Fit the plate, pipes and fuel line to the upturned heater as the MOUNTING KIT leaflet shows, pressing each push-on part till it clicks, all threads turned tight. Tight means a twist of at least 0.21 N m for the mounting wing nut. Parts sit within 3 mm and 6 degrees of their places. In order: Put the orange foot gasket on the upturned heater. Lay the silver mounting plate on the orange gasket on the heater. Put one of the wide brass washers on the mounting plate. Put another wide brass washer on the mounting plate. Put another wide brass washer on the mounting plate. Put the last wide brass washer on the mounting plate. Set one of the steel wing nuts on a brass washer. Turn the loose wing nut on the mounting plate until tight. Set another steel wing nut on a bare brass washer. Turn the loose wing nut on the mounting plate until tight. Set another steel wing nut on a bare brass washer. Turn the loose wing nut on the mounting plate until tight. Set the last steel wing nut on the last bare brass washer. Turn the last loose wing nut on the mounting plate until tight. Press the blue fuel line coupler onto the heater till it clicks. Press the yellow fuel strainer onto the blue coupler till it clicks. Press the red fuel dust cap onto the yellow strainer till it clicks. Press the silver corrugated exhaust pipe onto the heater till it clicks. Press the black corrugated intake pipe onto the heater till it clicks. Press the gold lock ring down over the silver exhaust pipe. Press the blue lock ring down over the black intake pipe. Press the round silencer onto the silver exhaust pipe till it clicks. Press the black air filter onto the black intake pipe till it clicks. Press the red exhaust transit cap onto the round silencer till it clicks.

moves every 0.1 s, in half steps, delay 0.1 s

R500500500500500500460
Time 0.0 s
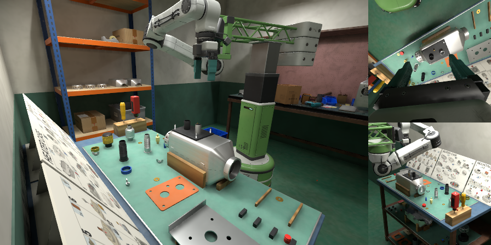C518 R518513432500600500541500409094e462467491

R484508509500508500460
R459520524500520500460
R432534541500532500500
R414544552500542500466
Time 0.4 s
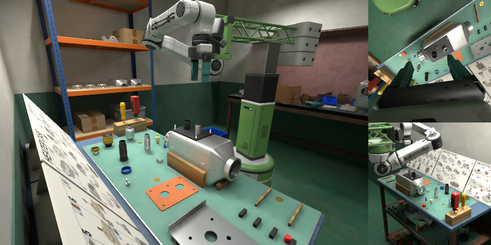C518 R510517436500600500529500404077e457469499

R401548558500548500500
R399550558500548500500
R399550558500548500500
R399550560500548500500
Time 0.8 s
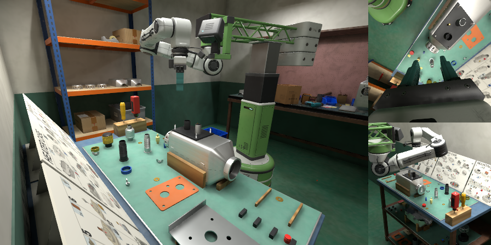C518 R489528448500600500494500400052e450475521

R401550560500548500500
R401550558502548500500
R399548558502548500500
R399548558500548502500
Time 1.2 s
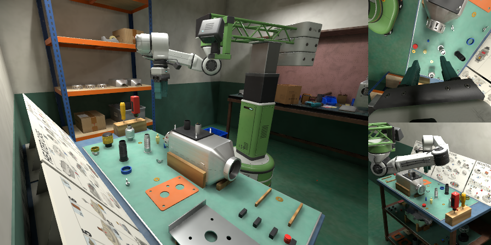C518 R468539461501600500459501409052e449482541

R399550560500548502500
R401550560500548500500
R401550558500550500500
R399550558500548502500
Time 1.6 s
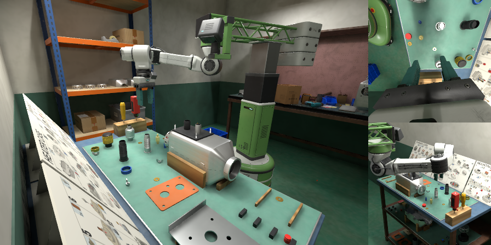C518 R447549473501600500429500429052e452488556

R401550558500548502500
R403548558500548502500
R416542550500540500500
R432532539500532500500
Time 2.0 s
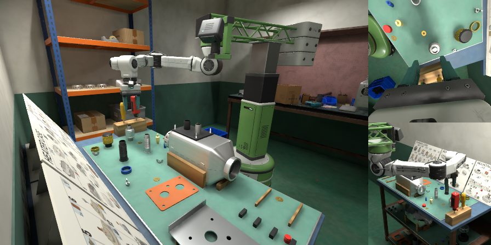C518 R426560485501600500410500456052e454494563

R457520524500520502500
hold
hold
hold
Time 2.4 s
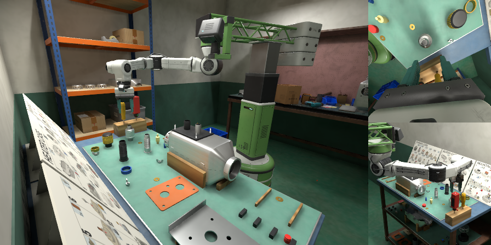C518 R421562488500600500406500465052e454495564

hold
hold
hold
R500498498
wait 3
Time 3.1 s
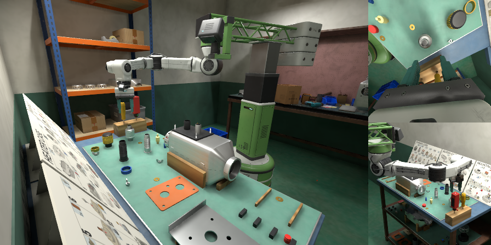C518 R421562488500600500407500464052e454495563

B500503502
B500512508
B499523515
B499533521
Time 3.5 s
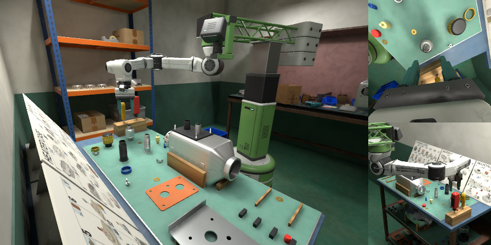C518 R425562478500600500408500462052e456495554

B499541527
B498549532
B497555536
B497559539
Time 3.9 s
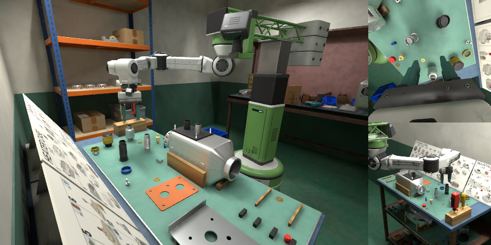C518 R444562441500600500412500453052e468495520

B498560539
B498559538
B497555537
B498550533
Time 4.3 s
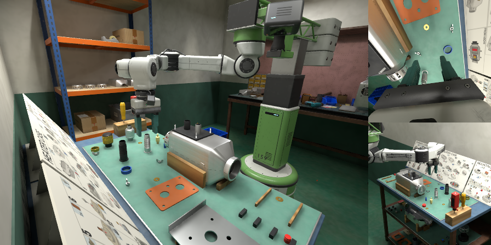C518 R472562399500600500418500443052e486495480

B499543528
B499533522
B499522515
B500511507
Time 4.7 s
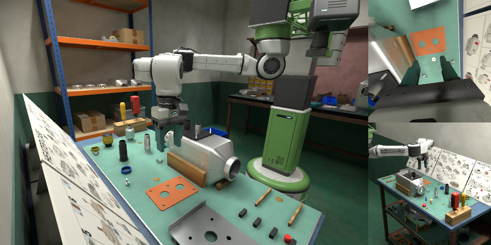C518 R491562377500600500422500438052e499495459

hold
hold
hold
R500524502504500502500
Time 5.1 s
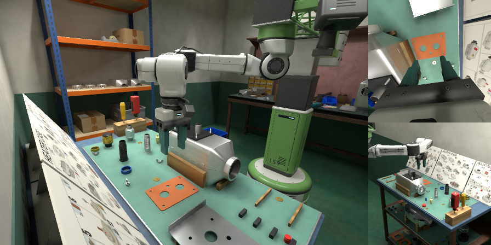C518 R492562375500600500422500437052e500495457

R498552502508500506500
R498578502510500508500
R498590504512500509500
R498596504514502511500
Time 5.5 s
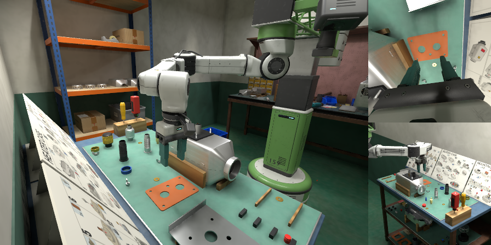C518 R491577376495600507422500438052e499501453

R500590502512502511500
R500572502508500506500
R500552502504500504500
R500528502502500502500
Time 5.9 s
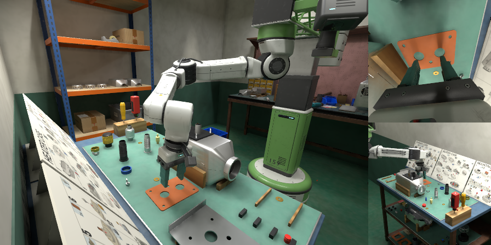C518 R490593377490599513421500438052e500508447

hold
hold
hold
R500510500
R500520500
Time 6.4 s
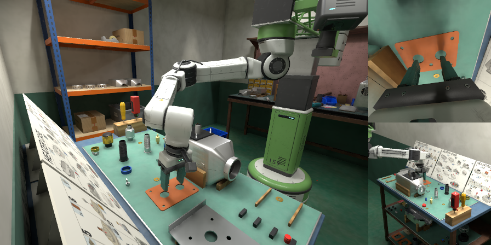C518 R490595377490599513421500438052e500509446

R500524500
R500520500
R502514498
R504508496496500498500
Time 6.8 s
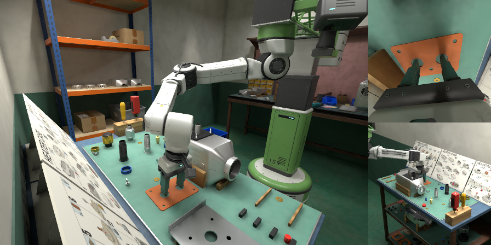C518 R490600377490599514421500438052e500511445

R504504496492500494500
R502502498486500489500
R502504498483500487500
R502502498483500487500
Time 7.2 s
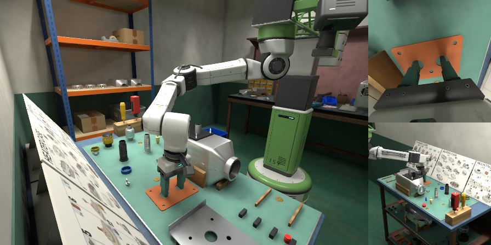C518 R491600376496600505421500438052e500514451

R502502498
R500500500496500498500
hold
hold
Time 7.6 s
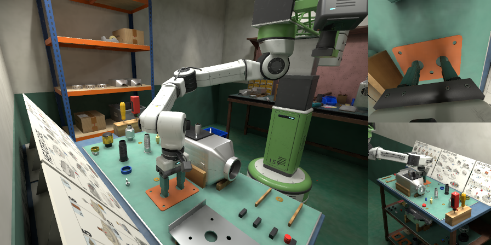C518 R491600376500600500421500438052e501516454

R500500500500500500460
R500500500500500500460
R500500500500500500460
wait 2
R500500500500500500460
R500500500500500500460
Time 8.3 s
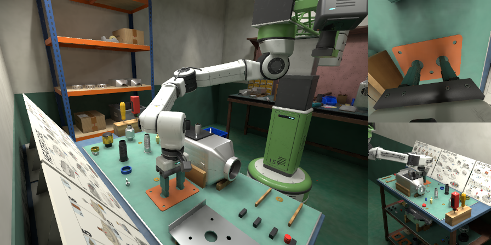C518 R491600376500600500421500438048e501516454

R500500500500500500460
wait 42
R500482500
R500452500
R500416500
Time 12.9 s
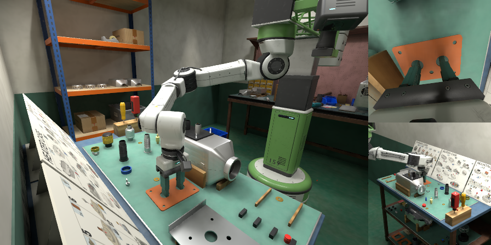C518 R491598376500600500421500438047e500513454

R500390500
R500376500e495436514
R500372500e497436512
R504374504
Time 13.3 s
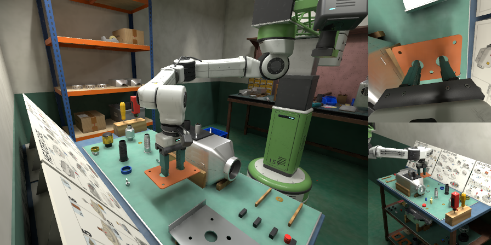C518 R491575376500600500421500438047e499500457

R507376512500504500500
R515396531500526500500
R526426553500562498500
R535458572500586498500
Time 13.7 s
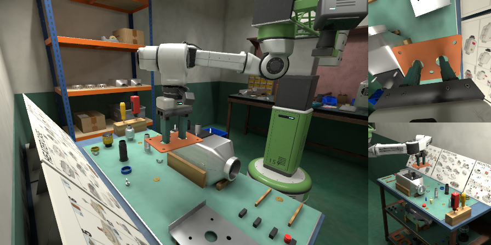C518 R493551380499600500414499450047e501486465

R538482584500594498500
R542494588502596500500
R544500590502596500500
R544500592500596498500
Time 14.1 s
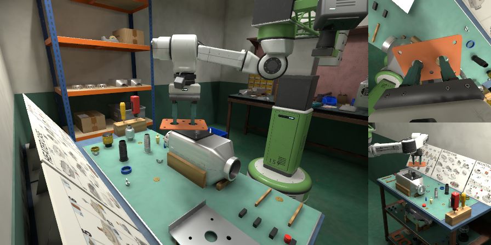C518 R502547398499600500401499516047e506481482

R544500594500594498500
R537508578500578500500
R524522547500550500500
R511524521500524498500
